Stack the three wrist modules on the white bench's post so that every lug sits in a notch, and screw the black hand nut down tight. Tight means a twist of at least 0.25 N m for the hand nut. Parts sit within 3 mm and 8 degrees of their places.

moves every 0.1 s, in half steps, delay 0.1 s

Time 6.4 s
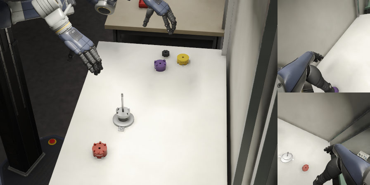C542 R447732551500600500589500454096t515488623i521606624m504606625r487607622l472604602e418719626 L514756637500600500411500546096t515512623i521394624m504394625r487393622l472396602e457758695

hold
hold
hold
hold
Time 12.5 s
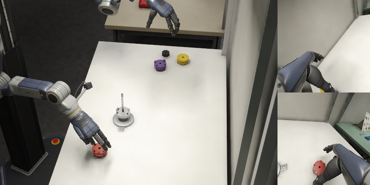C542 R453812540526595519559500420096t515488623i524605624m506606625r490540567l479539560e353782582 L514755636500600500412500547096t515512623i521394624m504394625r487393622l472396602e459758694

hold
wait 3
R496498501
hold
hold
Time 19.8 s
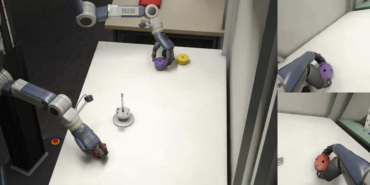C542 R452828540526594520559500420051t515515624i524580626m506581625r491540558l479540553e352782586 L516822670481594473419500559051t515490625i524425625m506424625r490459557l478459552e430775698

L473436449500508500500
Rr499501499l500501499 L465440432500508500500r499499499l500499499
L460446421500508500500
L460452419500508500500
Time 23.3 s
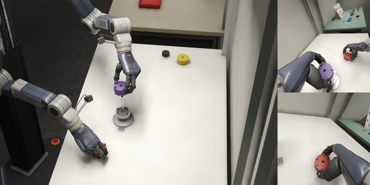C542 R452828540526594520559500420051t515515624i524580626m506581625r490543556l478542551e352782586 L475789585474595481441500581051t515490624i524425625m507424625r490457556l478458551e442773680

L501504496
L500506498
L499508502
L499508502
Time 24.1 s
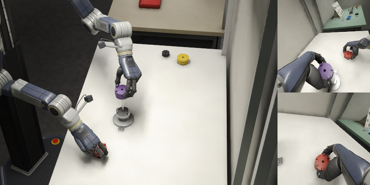C542 R452828540526594520559500420051t515515624i524580626m506581625r490543556l478542551e352782587 L475793584475595483442500582051t515490624i524425625m507424625r490457556l478458551e441773679

hold
hold
L499514502t502484499i498508499
L499530502
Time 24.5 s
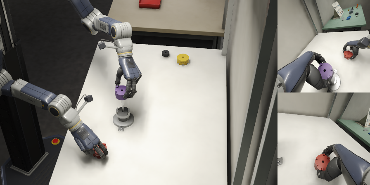C542 R452828540526594520559500420051t515515624i524580626m506581625r490543556l478542551e352782587 L475794584475595483442500582051t515490624i524425625m507424625r490457556l478458551e440773680

L499542502
L498550500
L498554500
L499552502
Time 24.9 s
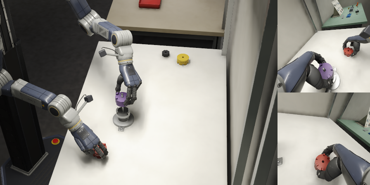C542 R452828540526594520559500420051t515515624i524580626m506581625r490543556l478542551e352782586 L475805584475595483442500582051t516490625i523425626m507424625r490457556l478458551e436775680

L499544502
L499536502
L498524500
L498516500
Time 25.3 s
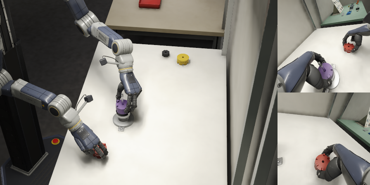C542 R452828540526594520559500420051t515515624i524580626m506581625r490543556l478542551e352782586 L475814584475595483442500582051t516490625i523425626m507424625r490457556l478458551e433777680

L498512500
L499510502t499484499
hold
L499502502
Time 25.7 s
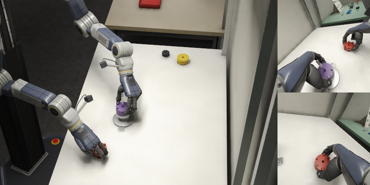C542 R452828540526594520559500420051t515515624i524580626m506581625r490543556l478542551e352782586 L475816584475595482442500582051t516490625i523425626m507425625r490457556l478458551e433777680

hold
hold
R498484500500498500500 L499500502t500492499i500504499m500504499
R500466502500494500500 Lt501500500i500501500m500501500
R504446507500486500500 L499498502t500502500i500498500m500499500
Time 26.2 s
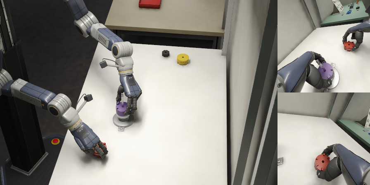C542 R452825540526594521561501421051t515515624i524580626m506581625r490543556l478542551e352782586 L475816584475595483442500582052t516491624i524425625m507424625r490457556l478458551e433777680

R506434515500478500500 L499496502t500502500i499497500m500497500
R509436520500470498500 L499484502t500503500i499496500m500496500
R512444526500466498500e502498450 L498466500t500507500i500489500m500489500r500501502l500501501
R513454530500464500500 L498442500t499513500i500482500m500482500r500500504l501503503e523492503
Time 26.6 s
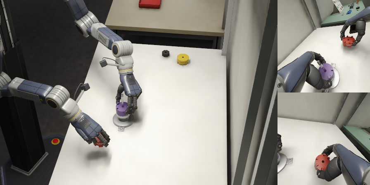C542 R454812544521594525576500435051t515515624i524580626m506581625r490543556l478542551e353782579 L475812584475595483442500582061t516495625i523419626m507419625r490457556l478458551e433777680

R511460530500464502500 L500424502t499509500i501485500r500501504l501503505
R514462532500464500500 L504412507500498500500t499503500r500502507
R516464531500464500500 L511410518500492500500l500500505
R516466531500464500500 L525440545500480500500r500501504
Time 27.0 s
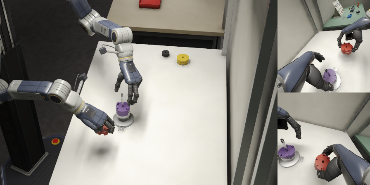C542 R457804551513595529591500458051t515515624i524580626m506581625r490543556l478542551e355780566 L477794586476595482440500580084t515503625i524404626m507404625r490460564l478461556e439774680

R514466532500464500500 L544476572500470500500r500500502
R514466532502464500500 L549500585498466500500l501500502
R514466532502464500500 L552512586498464500500r500500501
R516466531500464498500 L551518582500464500500
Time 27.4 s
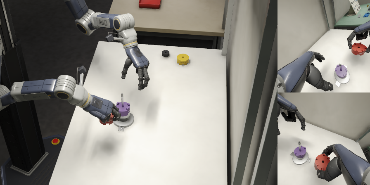C542 R461797558504595532599501485051t515515624i524580626m506581625r490543556l478542551e360775554 L488793602481595475422501562084t515503625i524404626m507404625r490460566l479461559e430778685

R515466529500464498500 L551518582502464500500e468508514
R515466529500464500500 L553518582500464500500
R516466531500464500500 L551520582500464500500
R515470536500464500500 L551520582500464500500
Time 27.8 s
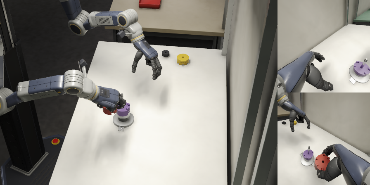C542 R464790564495595532599501513051t515515624i524580626m506581625r490543556l478542551e368769545 L500797620488595471408501539084t515503625i524404626m507404625r490460566l479461560e423780687

R518474541502466500500 L551518582500464500500
R522482548502466500500e552466477 L551516582500464500500
R525490554500466500500 L551518582500464500500
R526502557500468500500 L551518582500464500500
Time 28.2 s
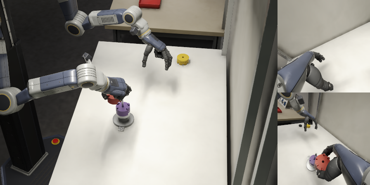C542 R469786574487595530592501539051t515515624i524580626m506581625r490543556l478542551e380762540 L512801637496595468401500512084t515503625i524404626m507404625r490460566l479461560e420780687

R526510557500474498500 L551518582500464500500
R519510545500482498500 L551518582500464500500
R511508530500490500500 L550516581501464498500
R504504516 L550516579501464498500e522492515
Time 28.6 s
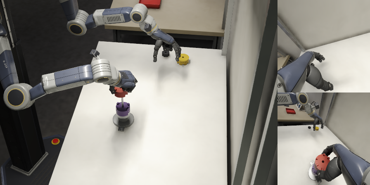C542 R474789584482595527585501553051t515515624i524580626m506581625r490543556l478542551e388759542 L525805656505595468401500485084t515503625i524404626m507404625r490460566l479461560e423779688

R499500504 L548516579500464500500
L550516581500464500500
L549516577500464498500
L544514570500468498500
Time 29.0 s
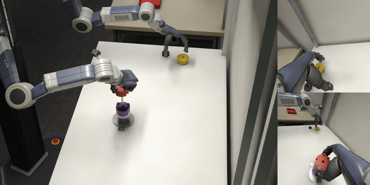C542 R474789585482595527585501553051t515515624i524580626m506581625r490543556l478542551e388759542 L537809673514595470409500458084t515503625i524404626m507404625r490460566l479461560e429777691

L535512560500474500500
L525508543502480500500
L514504525502486500500
L505500511
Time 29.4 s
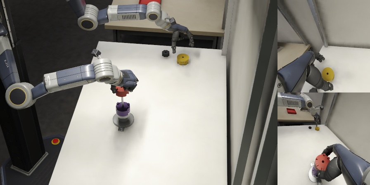C542 R474789585482595527585501552051t515515624i524580626m506581625r490543556l478542551e388759542 L543812683518595473417500445084t515503625i524404626m507404625r490460566l479461560e434775692

hold
hold
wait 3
L497498497
hold
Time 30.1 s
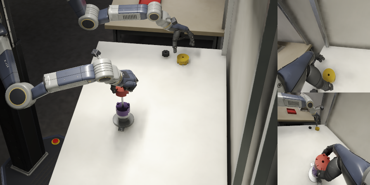C542 R474789585482595527585501552051t515515624i524580626m506581625r490543556l478542551e388759542 L544812683518595473417500444084t515503625i524404626m507404625r490460566l479461560e434775692

hold
hold
R498500499
R499502496501502498500
R499506496
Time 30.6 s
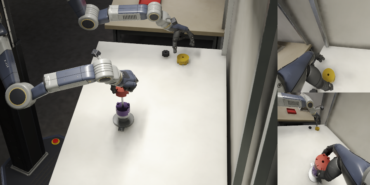C542 R474790584483595528585500552051t515515624i524580626m506581625r490543556l478542551e388760542 L544812683518595473417500444084t515503625i524404626m507404625r490460566l479461560e434775692

R497506497
R498508499
R498510500
R496510501
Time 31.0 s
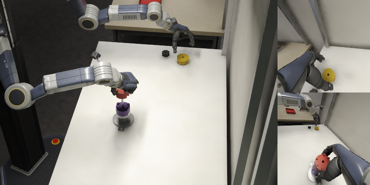C542 R475792584483595528586500552051t515515624i524580626m506581625r490543556l478542551e387761543 L544812683518595473417500444084t515503625i524404626m507404625r490460566l479461560e434775692

R496508501
R498504499t502515498i499492499
hold
R498498500
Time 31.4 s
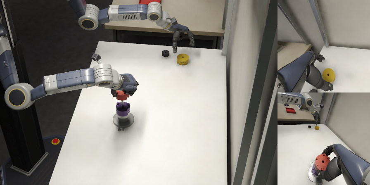C542 R475793584483595528586500552051t515515624i524580626m506581625r490543556l478542551e387761543 L544812683518595473417500444084t515503625i524404626m507404625r490460566l479461560e434775692

hold
hold
R498512499
R498528499
R496542501
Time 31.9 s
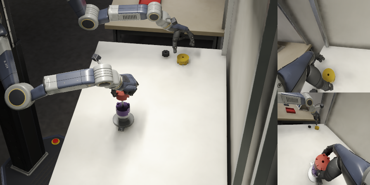C542 R475795584484595528586499552051t516514624i524580626m506581625r490543556l478542551e387762544 L544812683518595473417500444084t515503625i524404626m507404625r490460566l479461560e434775692

R494556501
R496554501e496508507
R498536500
R498522500
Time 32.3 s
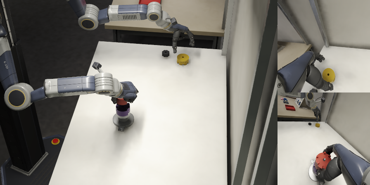C542 R475805584483595528586500552049t516515624i523580625m507579625r490543556l478542551e385764546 L544812683518595473417500444084t515503625i524404626m507404625r490460566l479461560e434775692

R498516500
R498512500
R498510500
R498506500t500514498i500492499m499496499
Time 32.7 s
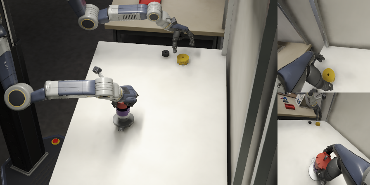C542 R474809584484595528586499552049t516515624i523580625m506579625r490543556l478542551e385765547 L543812683518595473417500444084t515503625i524404626m507404625r490460566l479461560e434775692

hold
hold
R498500500502500500500
R500500498505502495500
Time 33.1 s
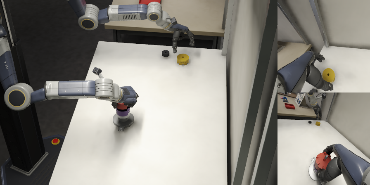C542 R474809584484595528586499552049t515515624i524579625m506579625r490543556l478542551e385765547 L543812683518595473417500444084t515503625i524404626m507404625r490460566l479461560e434775692

R500500498505502495500
R500502498503502497500
R500506498
R498510500
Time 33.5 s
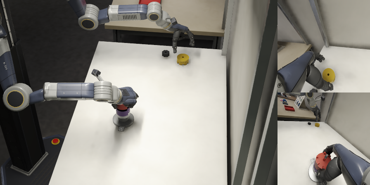C542 R475810584487594532586495551049t516515624i524579625m506579625r490543556l478542551e383766548 L543812683518595473417500444084t515503625i524404626m507404625r490460566l479461560e434775692

R498512500
R498514500500500500500
R498498500t498515498i499493499m500496500
R498496500
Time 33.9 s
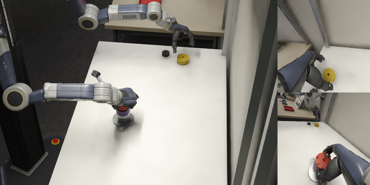C542 R475810584487594532586495550050t517514624i524579625m506579625r490543556l478542551e383766548 L543812683518595473417500444084t515503625i524404626m507404625r490460566l479461560e434775692

hold
hold
hold
hold
R498500500500498500500
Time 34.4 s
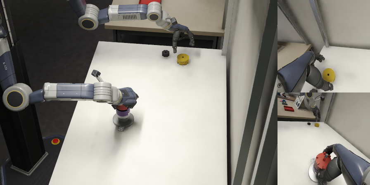C542 R475810584487594532586495550050t516514624i524579625m506579625r490543556l478542551e383766548 L543812683518595473417500444084t515503625i524404626m507404625r490460566l479461560e434775692

R500498500502494500500
R500498500501492498500
R500498500501492498500
R500500500502492500500
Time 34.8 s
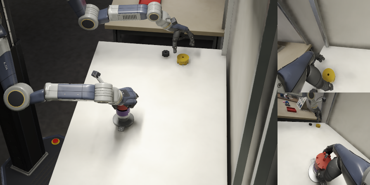C542 R475810584486594532584494554050t516514624i524579625m506579625r490543556l478542551e384765548 L543812683518595473417500444084t515503625i524404626m507404625r490460566l479461560e434775692

R500504500
R500508500
R500510500
R498498500t496515498
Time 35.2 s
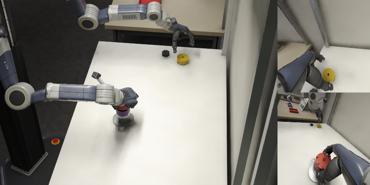C542 R475810584485593532583493556050t517514624i524579625m506579625r490543556l478542551e386765548 L543812683518595473417500444084t515503625i524404626m507404625r490460566l479461560e434775692

hold
hold
hold
hold
hold
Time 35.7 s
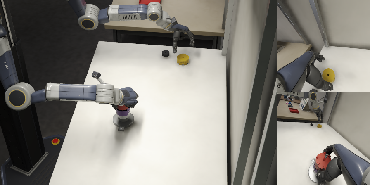C542 R475810584485594532583494556050t515514624i524579625m506579625r490543556l478542551e385765548 L543812683518595473417500444084t515503625i524404626m507404625r490460566l479461560e434775692

hold
R500500500500504498500
R500500500500510498500
R498498500500516500500
R498498499500520500500
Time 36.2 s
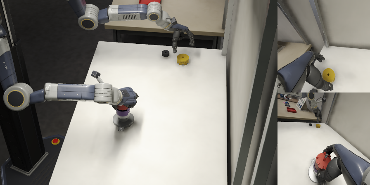C542 R475810584487594533586494550050t514514624i524579625m506579625r490543556l478542551e383767548 L543812683518595473417500444084t515503625i524404626m507404625r490460566l479461560e434775692

R498498499500520498500
R500498498500516498500
R500502498500510500500t501515498
R500506498
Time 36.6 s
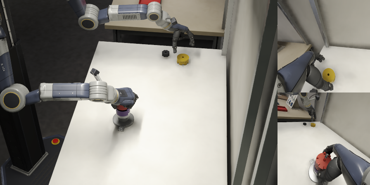C542 R474810584491594534591494540050t513515624i524579625m506580625r490543556l478542551e379769550 L543812683518595473417500444084t515503625i524404626m507404625r490460566l479461560e434775692

R500508500
R500512500
R500516500t502515498
R500498500
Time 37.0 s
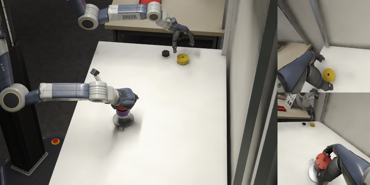C542 R475810584492594534591494540050t514514624i524579625m507580625r490543556l478542551e379769550 L543812683518595473417500444084t515503625i524404626m507404625r490460566l479461560e434775692

hold
R500500500
hold
hold
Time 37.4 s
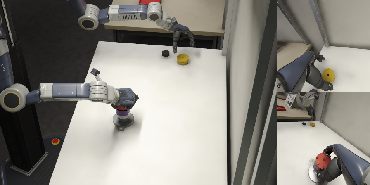C542 R475810584491594534591494540050t515514624i524579625m506579625r490543556l478542551e379769550 L544812683518595473417500444084t515503625i524404626m507404625r490460566l479461560e434775692

hold
R500500500501498498500
R500498500501494498500
R500498500500486500500
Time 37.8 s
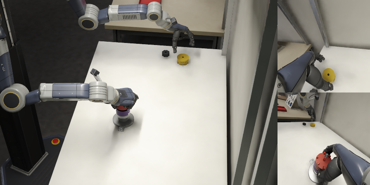C542 R475810584491594534590493542050t515514624i524579625m506579625r490543556l478542551e380769550 L543812683518595473417500444084t515503625i524404626m507404625r490460566l479461560e434775692

R500498500500478500500
R500496500501476498500
R500496502501478498500
R500498502500482500500
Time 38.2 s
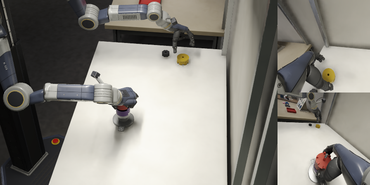C542 R475810584486594533583493556050t516514624i524579625m506579625r490543556l478542551e385766548 L544812683518595473417500444084t515503625i524404626m507404625r490460566l479461560e434775692

R500500500500490500500
R498504500500496498500
R498508500
R498512500
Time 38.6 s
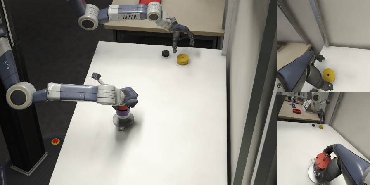C542 R475810584485594532580493560050t516514624i524579625m506579625r490543556l478542551e386765548 L543812683518595473417500444084t515503625i524404626m507404625r490460566l479461560e434775692

R498516500
R498498500
hold
hold
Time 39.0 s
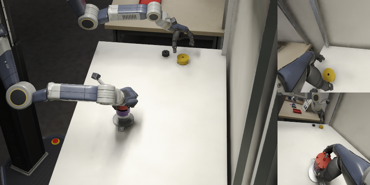C542 R475810584485594531580493560049t516515624i524579625m506579625r490543556l478542551e387765548 L544812683518595473417500444084t515503625i524404626m507404625r490460566l479461560e434775692

hold
hold
hold
R500500500500502500500
R498500500502508500500
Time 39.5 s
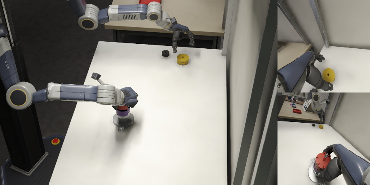C542 R475810584485594531580493560049t516515624i524579625m506579625r490543556l478542551e386765548 L543812683518595473417500444084t515503625i524404626m507404625r490460566l479461560e434775692

R498500500502514500500
R498500500500522500500
R496498501500528500500
R496498501501530498500
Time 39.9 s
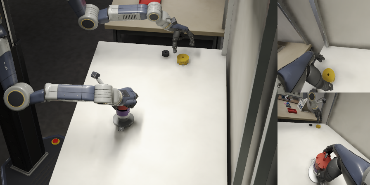C542 R475810584489594533587493549049t514515624i524579625m506579625r490543556l478542551e381768550 L543812683518595473417500444084t515503625i524404626m507404625r490460566l479461560e434775692

R496500501501526498500
R498500500502522500500
R498500500502514500500
R498504500500506498500
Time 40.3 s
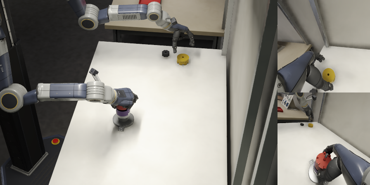C542 R474810584495593536594492533049t514515624i524579625m506579625r490543556l478542551e376772553 L543812683518595473417500444084t515503625i524404626m507404625r490460566l479461560e434775692

R499508502
R499512502500502500500
R499516502
R498498500
